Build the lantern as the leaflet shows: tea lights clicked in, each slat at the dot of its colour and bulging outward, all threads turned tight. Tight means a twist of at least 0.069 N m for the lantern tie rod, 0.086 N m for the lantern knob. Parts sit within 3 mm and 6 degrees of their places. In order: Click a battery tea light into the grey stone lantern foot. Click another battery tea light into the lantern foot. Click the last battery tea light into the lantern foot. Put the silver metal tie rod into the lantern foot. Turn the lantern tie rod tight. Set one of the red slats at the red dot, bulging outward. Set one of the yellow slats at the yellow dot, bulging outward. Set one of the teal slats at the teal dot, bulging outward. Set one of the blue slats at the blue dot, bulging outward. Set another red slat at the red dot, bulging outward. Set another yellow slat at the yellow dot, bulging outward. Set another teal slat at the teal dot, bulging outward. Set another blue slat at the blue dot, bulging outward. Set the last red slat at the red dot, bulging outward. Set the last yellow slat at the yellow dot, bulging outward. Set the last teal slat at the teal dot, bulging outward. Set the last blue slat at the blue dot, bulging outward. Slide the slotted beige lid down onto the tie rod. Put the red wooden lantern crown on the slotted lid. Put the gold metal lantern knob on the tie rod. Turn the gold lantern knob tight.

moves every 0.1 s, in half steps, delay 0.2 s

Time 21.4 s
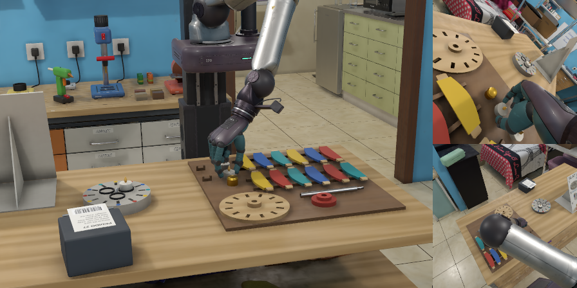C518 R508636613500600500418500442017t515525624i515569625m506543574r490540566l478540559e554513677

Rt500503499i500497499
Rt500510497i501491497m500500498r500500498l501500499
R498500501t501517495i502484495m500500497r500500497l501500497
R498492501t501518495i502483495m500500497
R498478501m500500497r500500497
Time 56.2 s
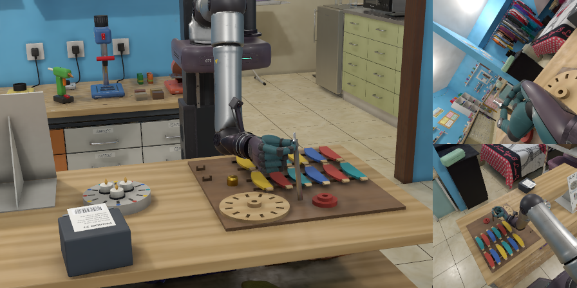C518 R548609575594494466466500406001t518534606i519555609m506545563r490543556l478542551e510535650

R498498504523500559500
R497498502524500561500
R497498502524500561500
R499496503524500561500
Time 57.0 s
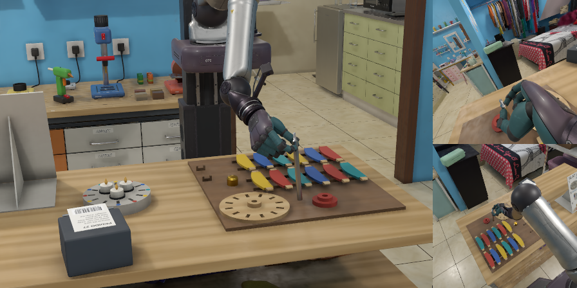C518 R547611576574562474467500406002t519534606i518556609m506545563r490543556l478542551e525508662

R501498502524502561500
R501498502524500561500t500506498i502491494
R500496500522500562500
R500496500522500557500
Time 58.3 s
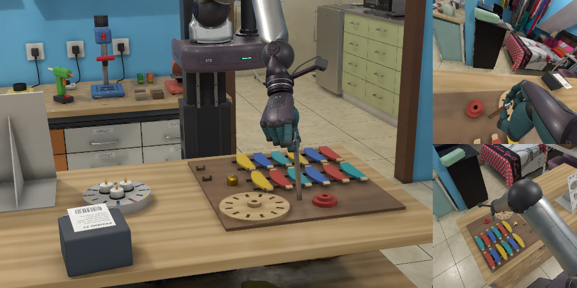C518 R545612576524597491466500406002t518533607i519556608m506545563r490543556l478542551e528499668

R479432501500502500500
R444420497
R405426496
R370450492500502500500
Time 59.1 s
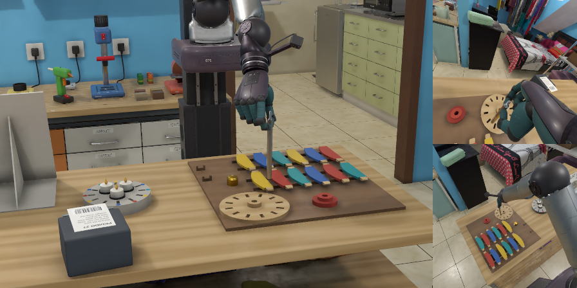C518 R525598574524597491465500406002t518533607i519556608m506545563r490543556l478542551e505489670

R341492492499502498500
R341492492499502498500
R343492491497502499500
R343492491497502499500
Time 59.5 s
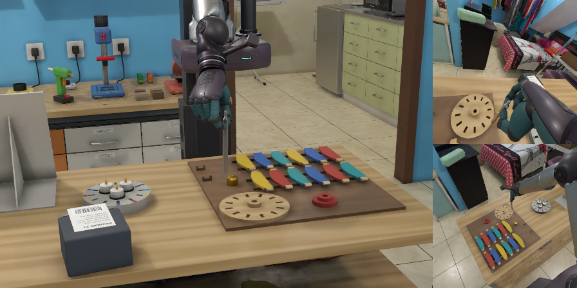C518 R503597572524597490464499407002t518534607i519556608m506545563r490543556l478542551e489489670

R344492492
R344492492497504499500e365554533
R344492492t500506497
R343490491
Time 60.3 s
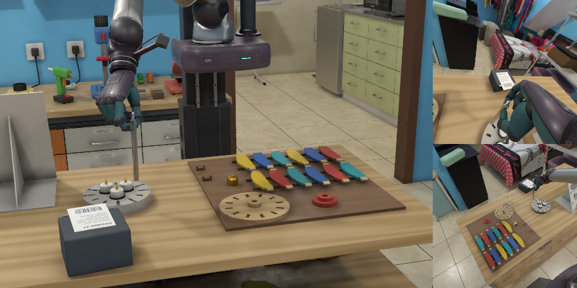C518 R453595568524596488462498408002t518534607i519556608m506545563r490543556l478542551e447504679

R384502495498502501500
R426502499
R462502500
hold
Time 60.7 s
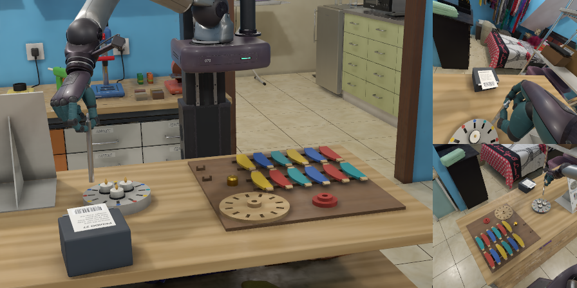C518 R430595566523596487461497408002t518534607i519556608m506545563r490543556l478542551e437516682

hold
hold
hold
hold
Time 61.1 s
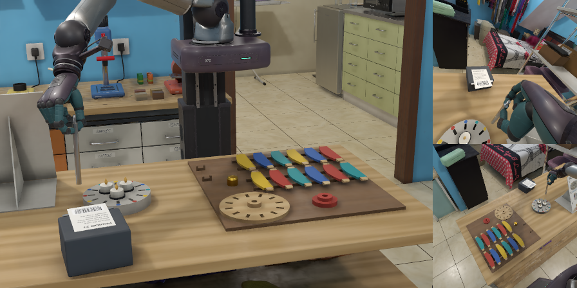C518 R425596566523596487461497408002t518534607i519556608m506545563r490543556l478542551e435519682

R504496502
R507496503
hold
hold
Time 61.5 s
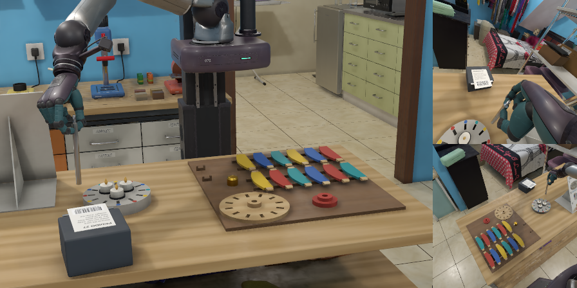C518 R425596566523596487461497408002t518534607i519556608m506545563r490543556l478542551e435519682

hold
hold
R521496518499500498500
R537496533t499506497e497468521
R555494550500500496500
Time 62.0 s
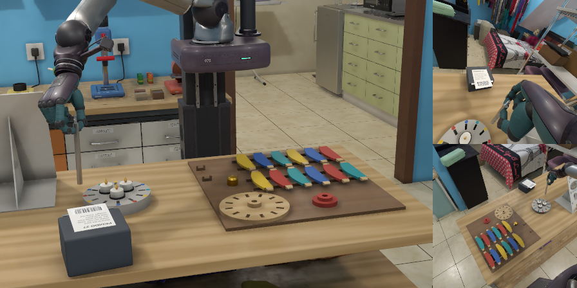C518 R426596566523596487461497408002t518534607i519556608m506545563r490543556l478542551e436519682

R562496558
R566498560
R565502558
R553516550
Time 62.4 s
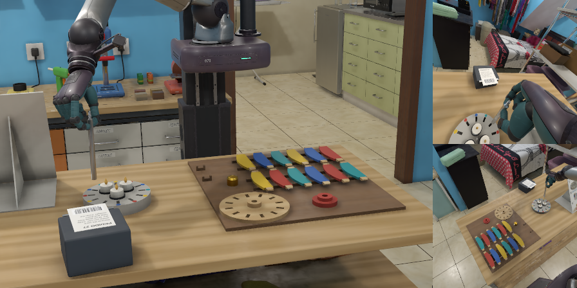C518 R434595573524596486461497408002t517534606i519556608m506545563r490543556l478542551e435512686

R539530535
R523540521
R511538510
R506526506
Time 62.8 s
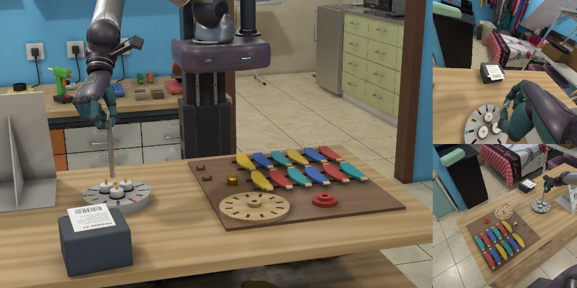C518 R442599580525596486460497408002t517534606i519556608m506545563r490543556l478542551e440503688

hold
hold
hold
hold
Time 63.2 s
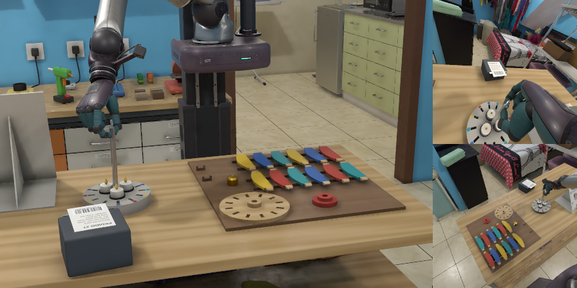C518 R443603580525596487461497408002t517534606i519556608m506545563r490543556l478542551e440504687

R501500502
R501502502
R501506502
R501508502
R501508502
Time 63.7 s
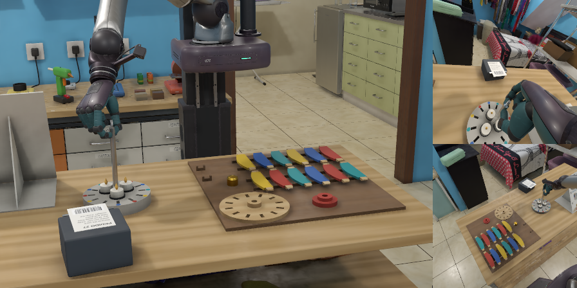C518 R442603580525596487461497408002t517534606i519556608m506545563r490543556l478542551e440505687

R501510502
R501510502
R502514503
R502496503
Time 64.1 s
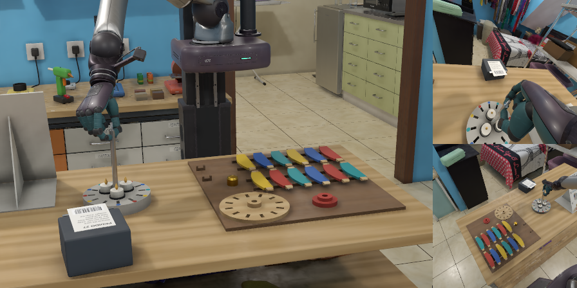C518 R442604580525596486461497408002t517534606i519556608m506545563r490543556l478542551e440505686

hold
hold
hold
hold
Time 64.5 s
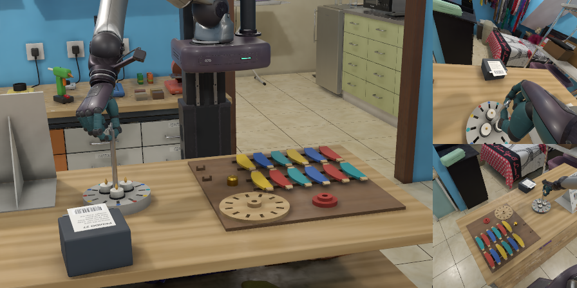C518 R442605580525596487461497408002t517534606i519556608m506545563r490543556l478542551e440505686

hold
R502496503
R502494503
hold
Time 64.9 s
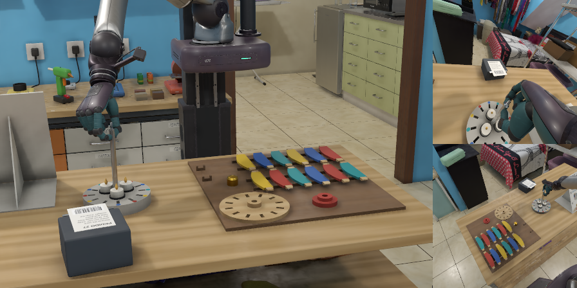C518 R442604580525596487461497408002t517534606i519556608m506545563r490543556l478542551e440505686

hold
R502498503
R502500503
R502504503
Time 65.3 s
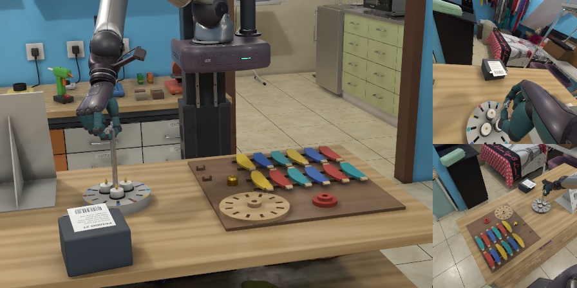C518 R442604580525596487461497408002t517534606i519556608m506545563r490543556l478542551e440505686

R502506503
R502508503
R502510503
R502510503
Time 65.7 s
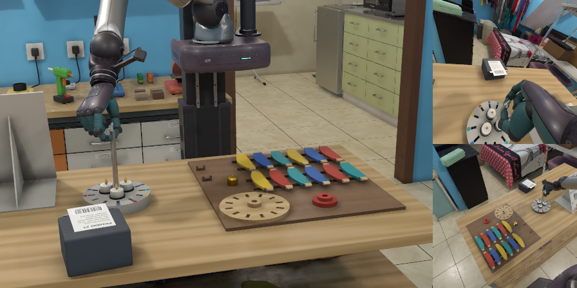C518 R443605580525596487461497408002t517534607i519556608m506545563r490543556l478542551e440505686

hold
hold
R502496503
hold
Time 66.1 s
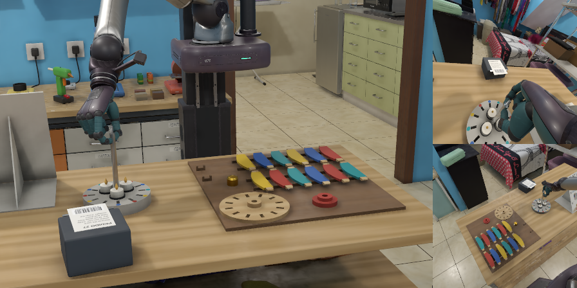C518 R443606580525596486461497408002t517534606i518556608m506545563r490543556l478542551e440506685

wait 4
R502498503t501505497i501493497
Rt501502499i501497499
Rt500499500i500501500
Rt500497500i500503500
Rt499495500i499505499
Rt500493501i499508499m500499504r500498504l501498502
Rt501498500m500498507r500499503l500499503
Ri500503500m500498507r500498507l501498506
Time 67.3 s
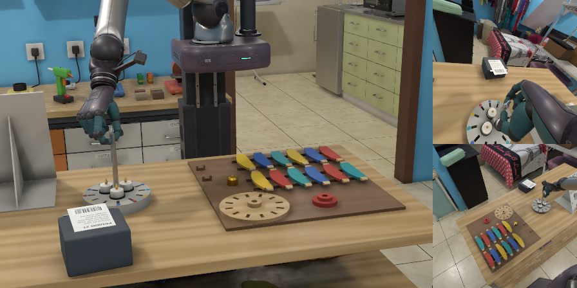C518 R443607581525596487461497408010t516529607i518562608m506545563r490543557l478541552e440506685

Rm500499507r500500504
R502498503504500507500m500500505r500500504l500500502
R504496502510500515500r500500502l500500502
R506496501513500525500r500500502
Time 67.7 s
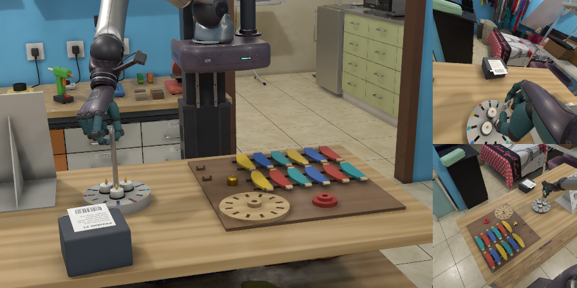C518 R442607581524596487461498408010t518529606i518565608m506543573r490542563l479539557e441506685

R506494501515500528500
R504494502516500530500r500499501l501500501
R501494502516500530500r500499501
R501494502513500525500
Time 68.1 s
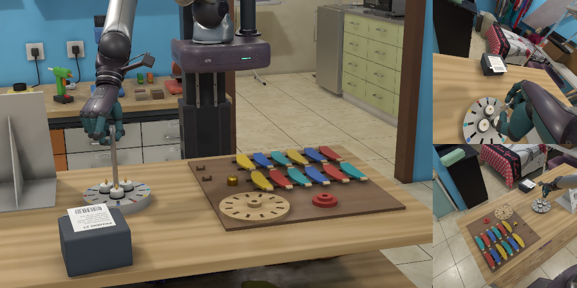C518 R443607581513599493461499408010t518529606i518565608m506543574r490541565l478539559e449501680

hold
Rm500500501r500500501
hold
hold
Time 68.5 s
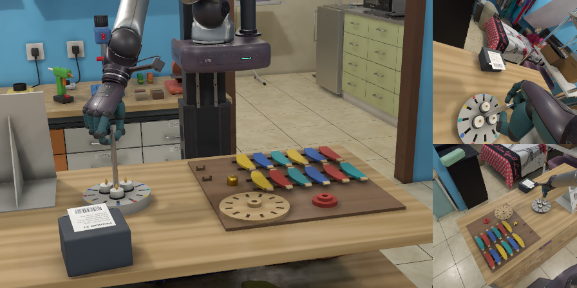C518 R442606581501600500461500408010t518529606i518565608m506543574r490540565l479539559e460497675

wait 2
Rt500503500i500497500
Rt500505500i500495500
Ri500495500
Ri501495500
Ri501495500
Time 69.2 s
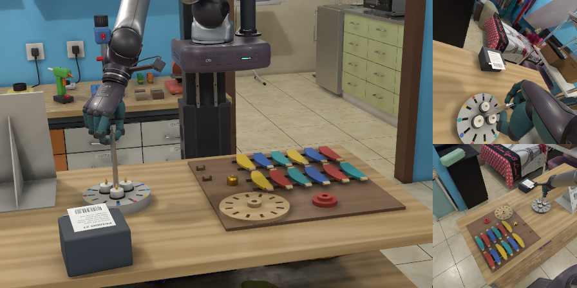C518 R442606581500600500461500408006t518531607i518562608m506543574r490540566l479539559e461497675

Rt500499500i501495500
Rt500500499i500498499m500500499
Rt501504497i501495496m500500497r500500497l500500498
Rt501508495i501493494
Ri501493495m500500497r500500497l501500497
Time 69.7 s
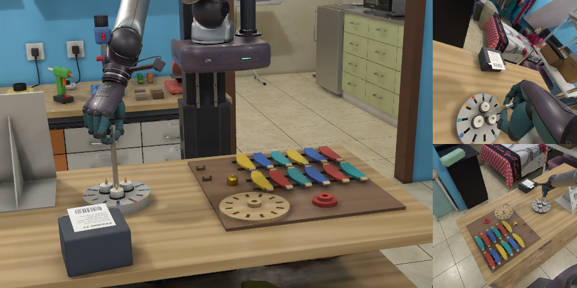C518 R442606581500600500461500408002t518533606i519557608m506543574r490540566l479539559e460497675

Rt501508497i502491496m500500497r500500497
Rm500500497l501501498
Rm500500497r500500497l500500498
Rm500500497r500500497l500500498
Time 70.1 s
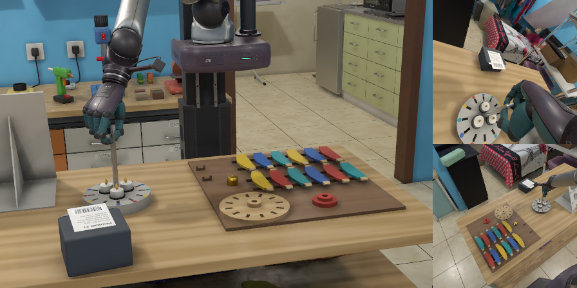C518 R442606581500600500461500408001t518535605i519557608m507543570r490540562l479539556e461497675

hold
Rt500508496i500491495m500500497r500501497l500501498
hold
hold
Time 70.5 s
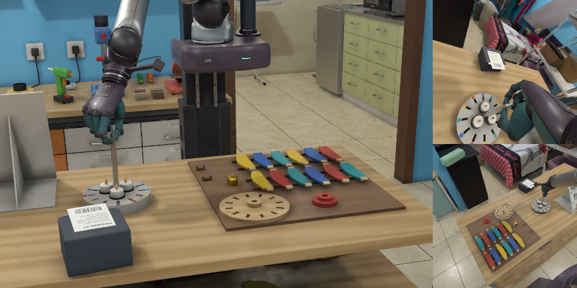C518 R442606581500600500461500408000t518535606i520557608m507543567r490540559l479540554e461497675

Rm500501498r500501499l500501498
hold
hold
Rm500501499r499501499
hold
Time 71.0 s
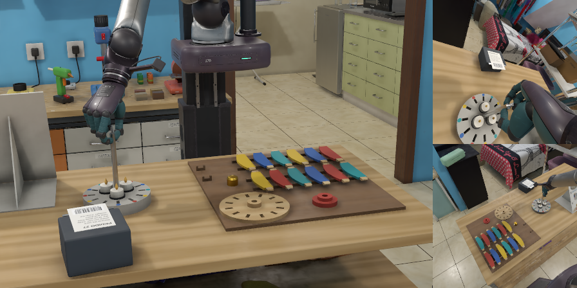C518 R442606581500600500461500408001t518535606i518557608m507544563r490542557l478541551e461497675

hold
Rt501507497i501494497m500500501r500500501l500500501
Rt500499499i500503499m500499502r500499502
Rt500498500i501505500m500499503r500499503l500499502
Rt497498500i503504500m500500503l501499502
Rt493500500i506500500m500500503r500500502l501499502
Rt491501500i508497500r500500502
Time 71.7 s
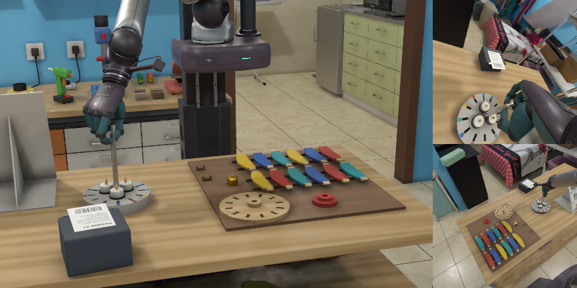C518 R442606581500600500461500408005t517533606i520561608m507544565r490541559l478541553e461497675

Rt493502500i507496500m500500502l500500501
Rt498504499i502494499l500500501
Rt504509498i496491497r500500501
Rt507511496i493489495m500500501
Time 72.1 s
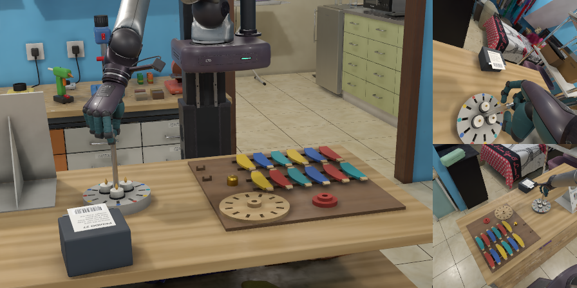C518 R442606581500600500461500408002t508535606i528558608m507544568r490541561l478540554e461497675

Rt508508498r500500501l501500501
Rt508508497
Rt508509496i499491495
Ri499491495
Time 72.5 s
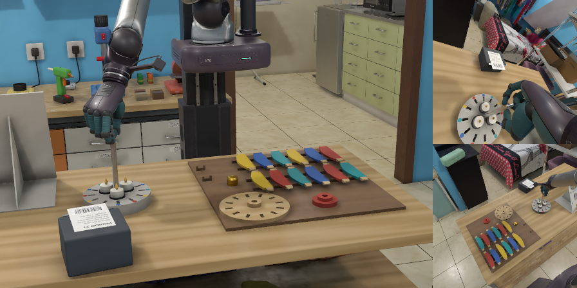C518 R442606581500600500461500408000t512536607i522557609m507544569r490541562l479540555e461497675

Rt506510494i498490494r500500501
Rt506510494
Rm500500501
Rt505511494
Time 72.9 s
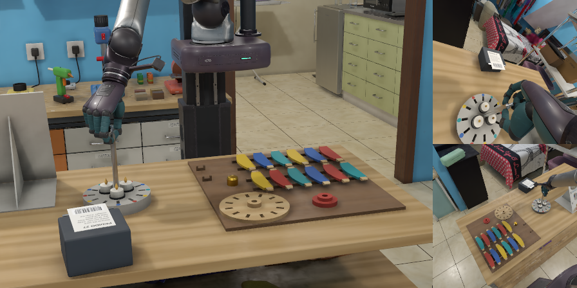C518 R442606581500600500461500408000t516536607i519557609m507544569r490541562l479540556e461497675

hold
Rt501499499i500500499
Rt500498499i499503499
Rt500497499i499505499
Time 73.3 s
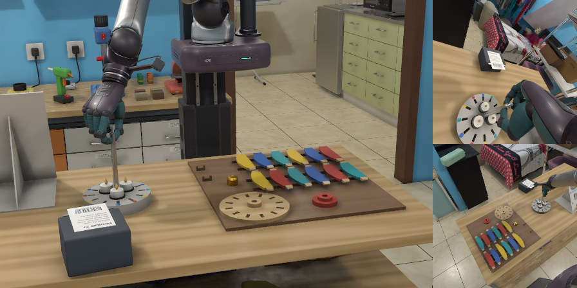C518 R442606581500600500461500408000t519535606i519557609m507544570r490541563l479540556e461497675

Rt498498500i501503500
Rt494500500i505501500
Rt491501500i509498500
Rt491502500i509496500
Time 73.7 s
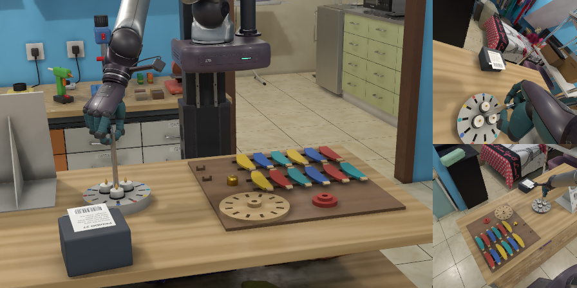C518 R442606581500600500461500408006t516533606i520562608m507544570r490541563l479540556e461497675

Rt495503500i504495500
Rt502507499i498492498
Rt507511497i494489495
Rt507511496i494489495
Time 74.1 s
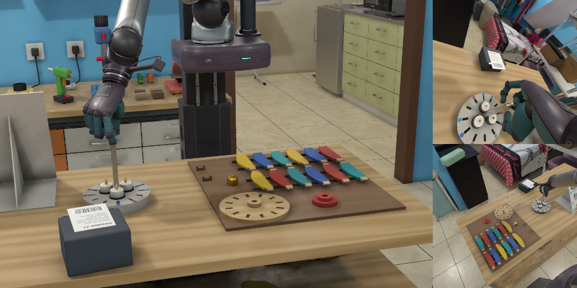C518 R442606581500600500461500408001t508535606i528557608m507544570r490541563l479540556e461497675

Rt508508497i495491495
Rt508508496
Rt508508495
Rt507509494i495491493
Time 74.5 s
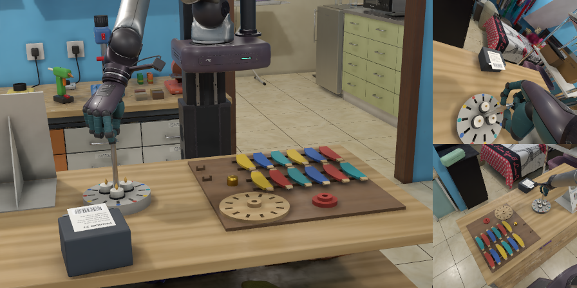C518 R442606581500600500461500408000t511537607i526555609m507544570r490541563l479540556e461497675

Rt507510494
Rt507510494
Rt506511494i499490494
Rt505511494
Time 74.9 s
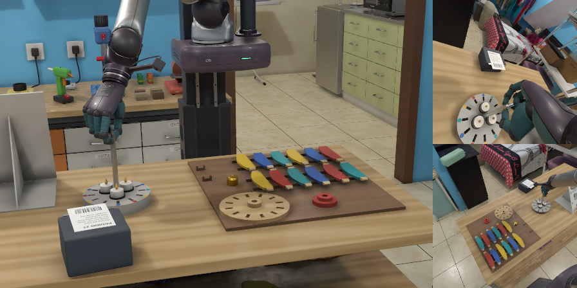C518 R442606581500600500461500408000t516536606i520557609m507544570r490541563l479540556e461497675

hold
Rt500499499i500502499
Rt500497499i500505499
Rt499497499
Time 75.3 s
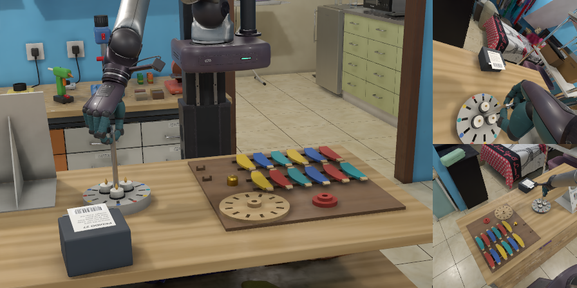C518 R442606581500600500461500408001t519535606i518557609m507544570r490541563l479540556e461497675

Rt496499500i504502500
Rt491500500i507499500
Rt490502500i509496500
Rt493502500i506495500
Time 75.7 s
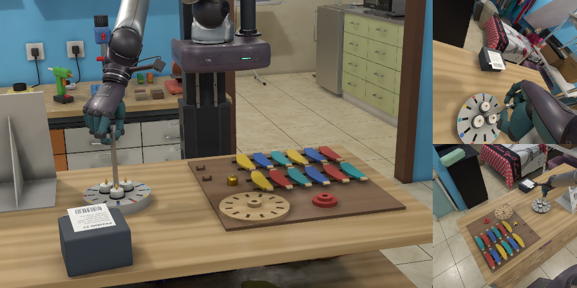C518 R442606581500600500461500408005t517533605i521562608m507544570r490541563l479540556e461497675

Rt499505500i501494499
Rt505510498i495491497
Rt507512496i493489495
Rt508508497
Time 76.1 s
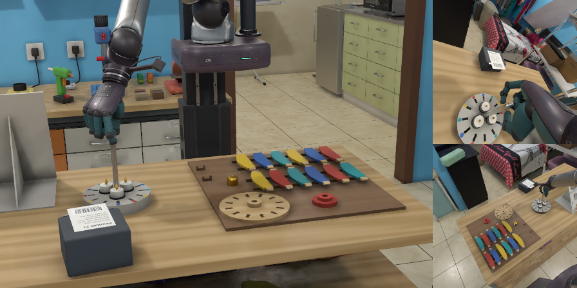C518 R442606581500600500461500408000t510537606i526555607m507544570r490541563l479540556e461497675

Ri497491495
Rt507509495i501491495
Rt506510495i501491495
Rt505510494i498490494
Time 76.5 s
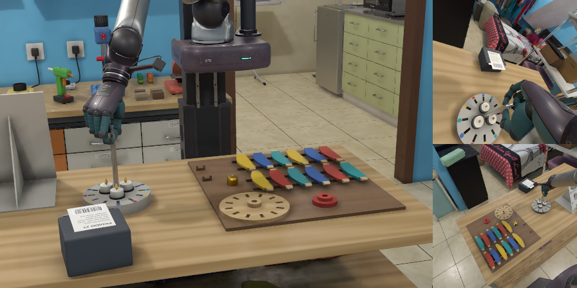C518 R442606581500600500461500408000t514536607i522557609m507544570r490541563l479540556e461497675

Rt505510494i498490493
hold
Rt505511494
Ri499489494
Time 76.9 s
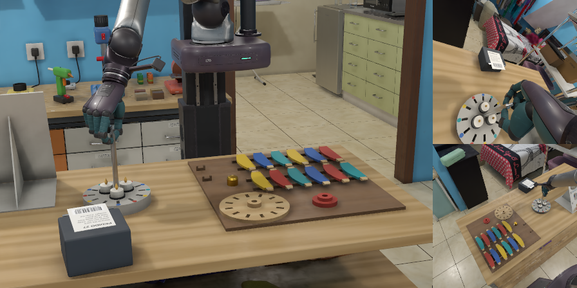C518 R442606581500600500461500408000t517536607i521557609m507544570r490541563l479540556e461497675

Rt501499499i496501499
Rt501498499i497504499
Rt501497499i499505499
Rt498498500i502503500
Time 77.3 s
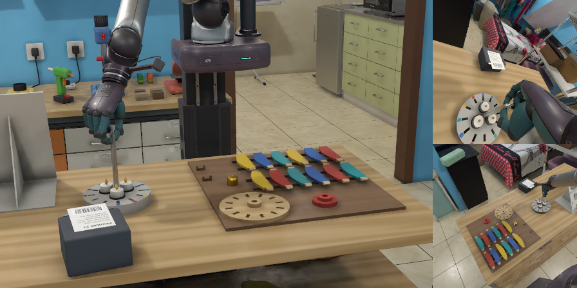C518 R442606581500600500461500408002t518535606i518558609m507544570r490541563l479540556e461497675

Rt493500500i506500500
Rt490501500i509497500
Rt491502500i508496500
Rt496504499i503495499
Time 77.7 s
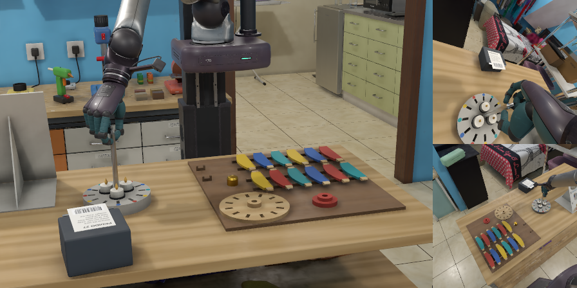C518 R442606581500600500461500408005t514533606i522561608m507544570r490541563l479540556e461497675

Rt503508498i497492497
Rt507512496i493489495
Rt508508498i494490496
Rt508508497i496491496
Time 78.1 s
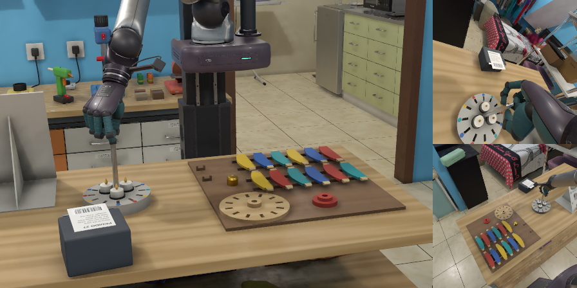C518 R442606581500600500461500408000t509538605i526555607m507544570r490541563l479540556e461497675

Ri499491495
Rt506509495
Rt506510495i498490494
Rt506510494i497490493
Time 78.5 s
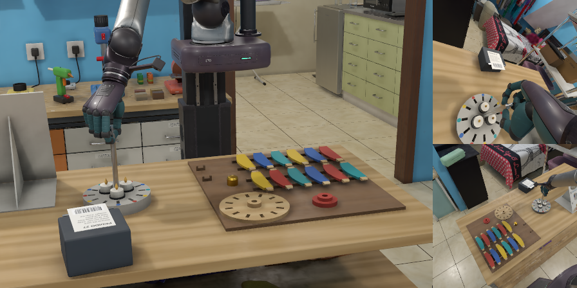C518 R442606581500600500461500408000t514536607i524556609m507544570r490541563l479540556e460497675

hold
Rt506510493
Ri496490494
Rt503499499i494501499
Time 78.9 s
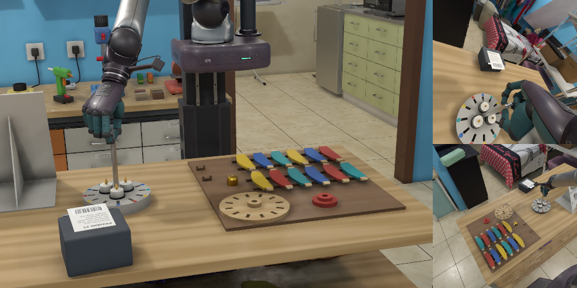C518 R442606581500600500461500408000t515536606i525556609m507544570r490541563l479540556e460497675

Rt503498499i495504499
Rt502498499i498505499
Rt499498500
Rt495499500i504501500
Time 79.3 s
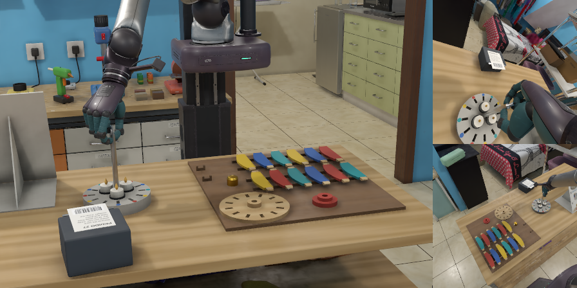C518 R442606581500600500461500408003t519534606i519559608m507544570r490541563l479540556e460497675

Rt491501500i508498500
Rt490502500i509496500
Rt494503500i505495500
Rt500506499i499493499
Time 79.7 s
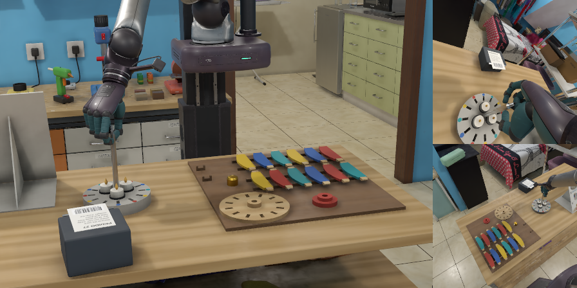C518 R442606581500600500461500408004t510534605i526560608m507544570r490541563l479540556e461497675

Rt506510497i495490496
Rt508512496i494489495
Rt508508497i495491495
hold
